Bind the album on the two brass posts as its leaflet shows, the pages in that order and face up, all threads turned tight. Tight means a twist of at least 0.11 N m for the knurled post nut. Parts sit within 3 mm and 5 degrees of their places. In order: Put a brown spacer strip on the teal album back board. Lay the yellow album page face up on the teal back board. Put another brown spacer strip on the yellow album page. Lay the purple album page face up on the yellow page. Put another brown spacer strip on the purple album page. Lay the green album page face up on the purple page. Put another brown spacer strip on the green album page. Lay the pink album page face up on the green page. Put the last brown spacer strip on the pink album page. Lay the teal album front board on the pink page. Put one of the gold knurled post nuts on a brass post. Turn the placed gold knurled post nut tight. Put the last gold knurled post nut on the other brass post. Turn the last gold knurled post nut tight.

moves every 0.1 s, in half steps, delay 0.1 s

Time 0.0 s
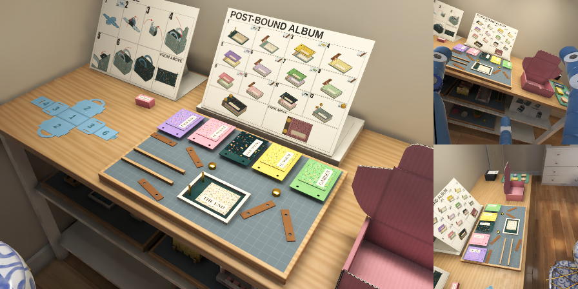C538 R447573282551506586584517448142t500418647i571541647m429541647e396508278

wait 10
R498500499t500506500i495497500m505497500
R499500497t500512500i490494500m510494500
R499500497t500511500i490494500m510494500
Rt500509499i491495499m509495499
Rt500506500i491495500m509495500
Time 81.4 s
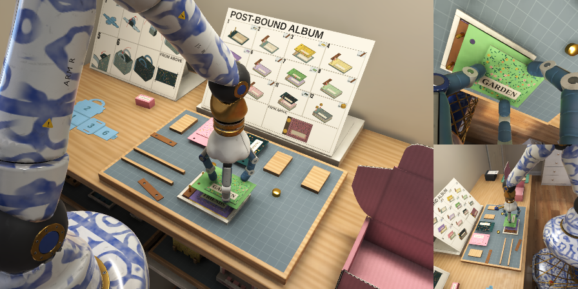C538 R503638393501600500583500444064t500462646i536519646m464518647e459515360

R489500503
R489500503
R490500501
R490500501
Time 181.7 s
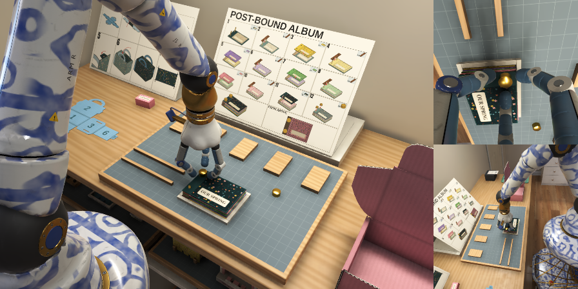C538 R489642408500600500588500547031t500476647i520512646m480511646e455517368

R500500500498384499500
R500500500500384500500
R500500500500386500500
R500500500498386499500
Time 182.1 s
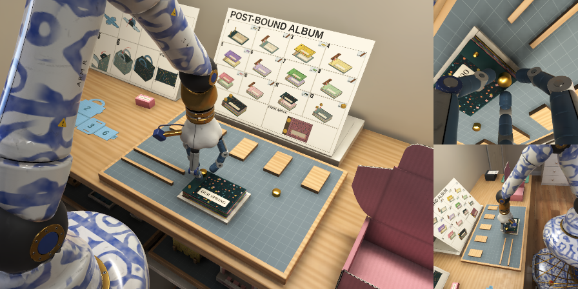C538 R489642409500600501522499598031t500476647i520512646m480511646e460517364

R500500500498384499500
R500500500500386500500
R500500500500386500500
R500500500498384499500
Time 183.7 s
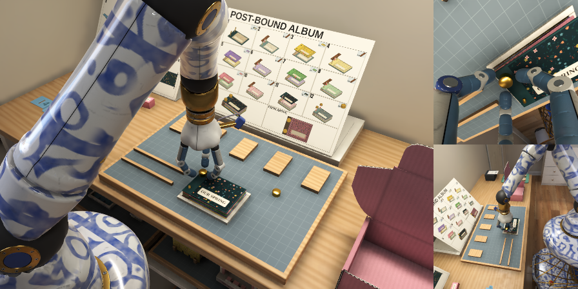C538 R489642408500600500484500401031t500476647i520512646m480511646e487524349

hold
Rt500503500i499499500m502499500e507504495
R500500500500508500500t500505500i497498500m504498500e512506491
R501500498500530500500t500505500m504498500e507504495
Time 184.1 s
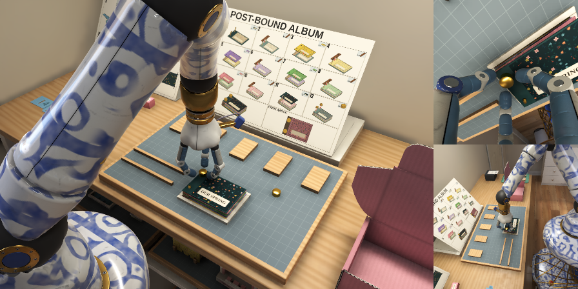C538 R489642409500600500483500402029t500478647i520511646m480511646e487525348

R500500500500556500500t500505500i497498500m504498500
R500500500500584500500t500505500i497498500m504498500
R500500500502604501500t500505500i497498500m504498500
R500500500502614501500t500500499i496498500m504498500e460480523
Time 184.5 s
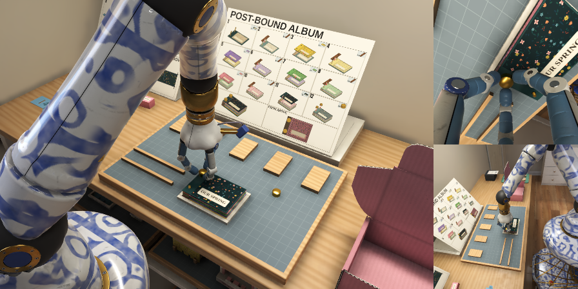C538 R489642409500600500439500421019t500484647i516509646m485509647e486524349

R500500500500616500500t500499500m500499500
R500498500500616500500t500504498i498499499m503497498
R500498500500614500500t500509497i493497497m507495496
R500500500500614500500t500512495i488494493m513493493
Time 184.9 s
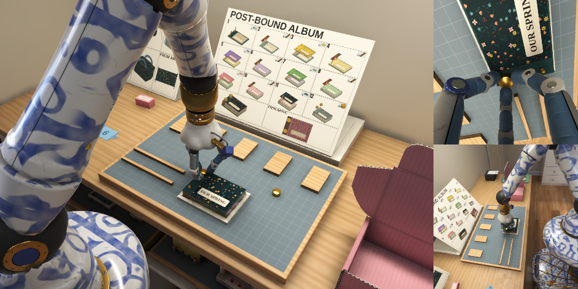C538 R489642408500600500400500495017t500484647i515508647m486508647e478520354

R500500500502614501500m513492493
R500498500502614501500
R500498500499614502500
R499500502499614502500i488494494
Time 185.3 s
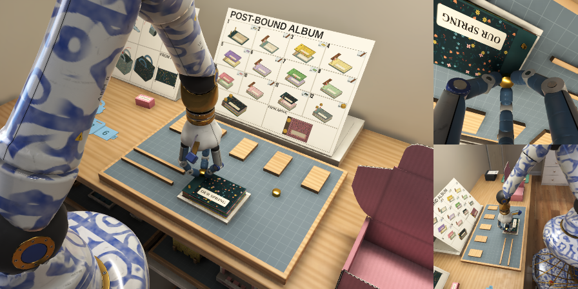C538 R489642408500600501431500572015t500486646i515508646m488508646e471518357

R500500500500614500500
R500498500502616501500
R500498500502616501500
R500498500500616500500
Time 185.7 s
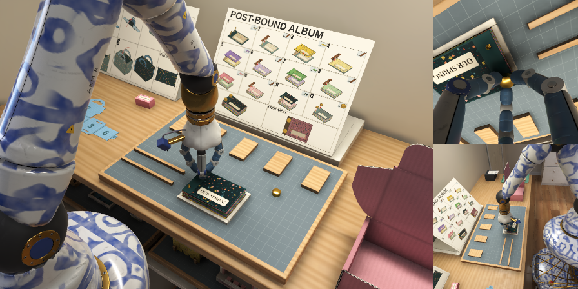C538 R489643409500600501508499600014t500485646i515508646m488508646e466518361

R500500500500616500500
R500500500500614500500
R500498500502616501500
R498498499502616501500
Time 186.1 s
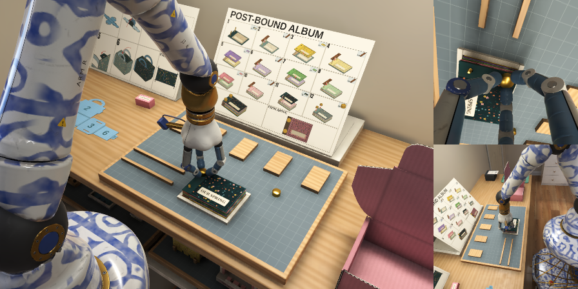C538 R489643409500600500581500559014t500485646i515508646m488508646e460517365

R501500498500616500500i487495494m511493494
R501500498500614500500
R499498497500614500500
R499498497500618500500
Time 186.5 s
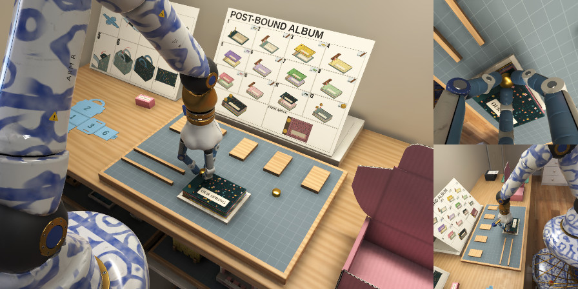C538 R489643408500600500597500477014t500486646i515508646m488508646e454518368

R499500497500616500500
R501500498501616498500
R500500496501614498500
R500500496502614501500
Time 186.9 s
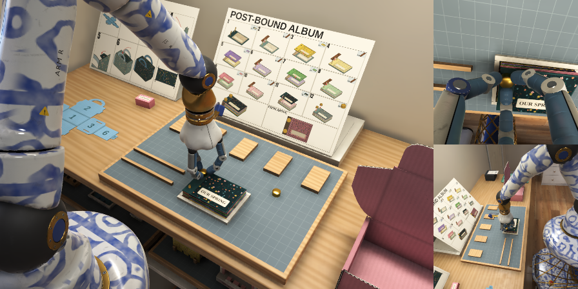C538 R488643408500600500546500411014t500485646i515508646m488508646e448519372

R500502496502616501500
R499502493500616500500
R499500493499616502500t500511495i488496494m511495494
R499500493499614502500
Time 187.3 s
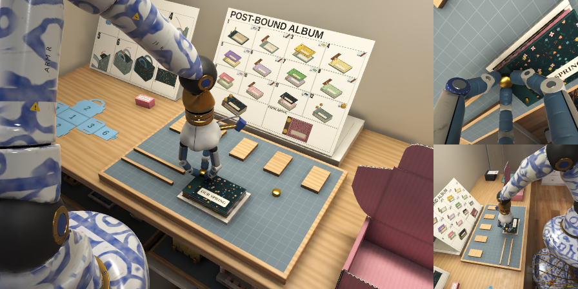C538 R488643408501600501464501407015t500484647i514506646m488507646e441521376

R498502495500608500500e457526531
R498502495500568500500t500512494i489498495m512494494
R498502495499526502500
hold
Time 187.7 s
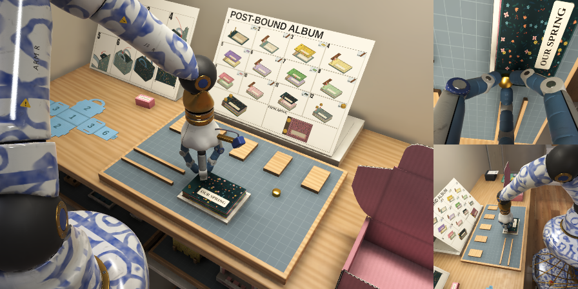C538 R488642408501600501416501446014t500485647i514506646m488509646e434525381

hold
R497500489497496501500t500509496i492499496m508494495e488506505
R496500486496490500500t500503499i497500499m503498499e483510509
R497500489496466500500t500499500i501500500m501500500e491504504
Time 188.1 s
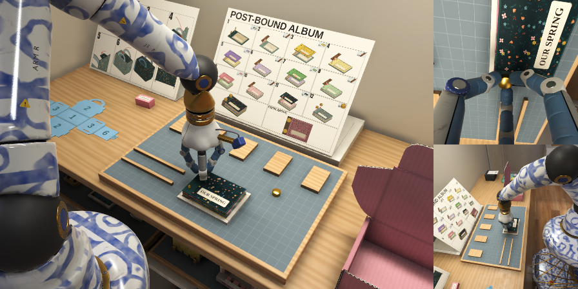C538 R488642408500600500417501444015t500483647i512507645m486508647e432526382

R498500492497438501500i503500501m500502500
R498502495497412501500t500500499i504501501m500502499
R499502497497394501500t500500499i504502501m498502500
R498500499499388502500t500497499i506504501m494503500
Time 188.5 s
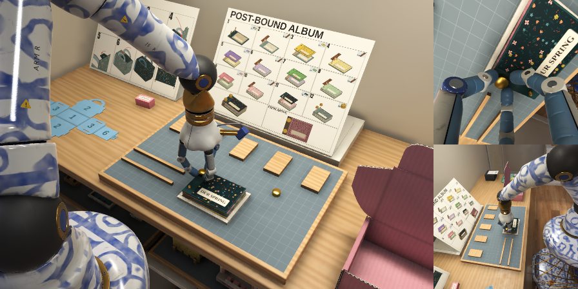C538 R489642407501600499461499408021t500479648i516507646m486511647e436524380

R497500501499386502500t500497498i504503500m494502500
R499500502499388502500i503503500
R499500502499388502500m498500500
R502498501500390500500
